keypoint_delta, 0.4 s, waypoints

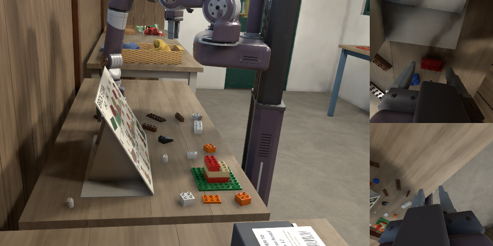R -42 202 1723, 0 100 0, 44 0 90, 37. L -250 475 1265, 1 100 -7, -99 0 -10, 79. Base. Camera 525, 2 35 94, 100 -7 0

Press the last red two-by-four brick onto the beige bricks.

R500500500 L497531503503501497503499497 B500500500
